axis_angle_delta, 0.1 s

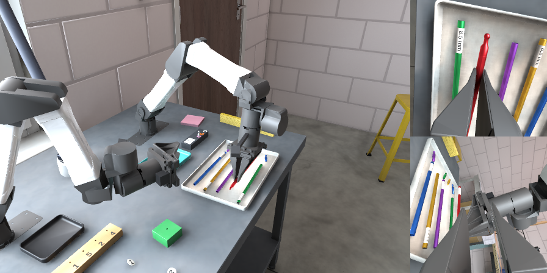R 330 69 125, 38 93 -1, 4 -1 100, 30. L 493 123 47, -2 -17 -98, -100 5 2, 7. Camera 740 -556 581, -40 78 -49, 89 45 0

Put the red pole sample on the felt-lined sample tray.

right position: 0.0 0.0 0.0; rotation: 0.24 -0.51 -0.82 0.1; gripper: 2.9
left position: -0.3 -0.1 -1.0; rotation: -0.17 0.67 -0.72 0.5; gripper: 0.0
